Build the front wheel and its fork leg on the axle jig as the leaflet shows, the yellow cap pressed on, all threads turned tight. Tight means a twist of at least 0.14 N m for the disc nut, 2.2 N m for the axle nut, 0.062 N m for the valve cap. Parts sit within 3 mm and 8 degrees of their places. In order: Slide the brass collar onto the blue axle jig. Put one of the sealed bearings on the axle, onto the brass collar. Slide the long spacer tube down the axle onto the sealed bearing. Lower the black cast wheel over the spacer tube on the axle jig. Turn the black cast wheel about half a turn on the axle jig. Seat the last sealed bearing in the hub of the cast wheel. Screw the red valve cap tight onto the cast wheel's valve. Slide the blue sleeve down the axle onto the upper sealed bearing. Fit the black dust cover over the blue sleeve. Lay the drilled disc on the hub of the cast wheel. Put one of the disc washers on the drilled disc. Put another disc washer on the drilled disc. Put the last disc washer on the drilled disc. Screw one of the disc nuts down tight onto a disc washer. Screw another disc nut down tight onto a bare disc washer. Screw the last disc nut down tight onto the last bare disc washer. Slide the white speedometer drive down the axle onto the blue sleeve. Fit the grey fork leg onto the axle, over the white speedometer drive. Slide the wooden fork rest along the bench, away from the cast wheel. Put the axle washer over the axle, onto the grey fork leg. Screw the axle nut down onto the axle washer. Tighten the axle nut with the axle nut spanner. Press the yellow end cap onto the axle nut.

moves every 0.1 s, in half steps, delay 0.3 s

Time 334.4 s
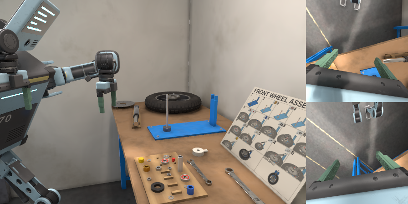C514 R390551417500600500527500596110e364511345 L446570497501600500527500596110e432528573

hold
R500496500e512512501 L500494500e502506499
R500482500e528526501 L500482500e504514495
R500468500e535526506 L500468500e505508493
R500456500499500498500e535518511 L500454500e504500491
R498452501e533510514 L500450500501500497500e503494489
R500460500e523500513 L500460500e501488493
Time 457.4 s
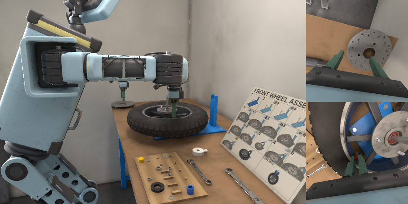C514 R523582504501600500521500598011e511519427 L444594647498600505475494597077e373515626

R500500500501606502500
R500500500500600500500
R500500500500562500500
R500500500500522500500
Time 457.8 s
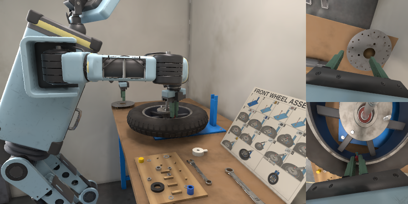C514 R523582503501600499586500551011e511519428 L444594647498600505475494597077e373516626

hold
hold
R500500500500500500510
hold
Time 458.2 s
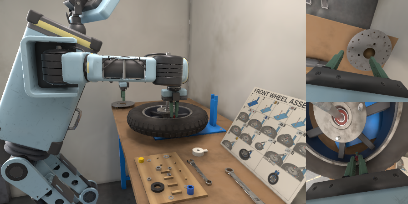C514 R523582503501600499599499516011e511520428 L444594647498600505475495597077e373516626

hold
hold
R500500500500492500500
R500500500500454500500e500494500
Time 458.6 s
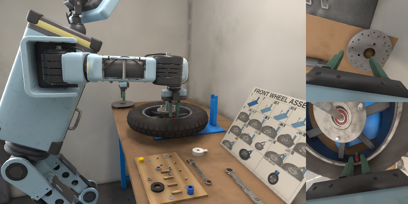C514 R523583503501600499599499516021e511520428 L444594647498600505475495597077e373516626

R500500500500414500500
R500500500500396500500
R500500500500394500500e501496497
R500500500500392500500
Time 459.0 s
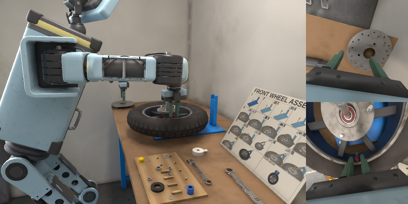C514 R523582503501600499592500539021e511519428 L444594647498600505475495597077e373515626

R500500500500392500500
R500500500500394500500e499496498
R500500500499394498500
R501500502502392499500
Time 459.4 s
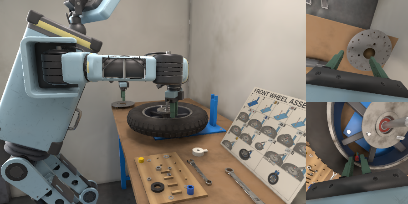C514 R523583503501600500535500594021e511519427 L444594647498600505475494597077e373516626

R498502501500392500500e501498502
R502500499499394498500
R500498500499394498500
R500500500500392500500e500498500
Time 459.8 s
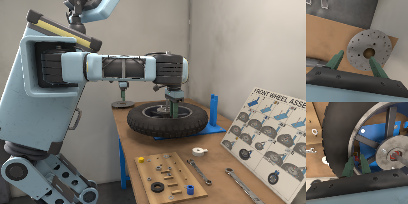C514 R523583504501600501455500589021e511519427 L444594647498600505475495597077e373515626

R500500500500392500500
R500500500500392500500
R500500500499392498500e500498500
R500500500499394498500
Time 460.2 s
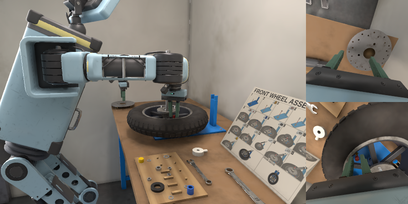C514 R523583504500600501404500529021e511518427 L444594647498600505475495597077e373516626

R498500501500394500500
R500500500500392500500e500496504
R500500500499392498500
R500500500499394498500
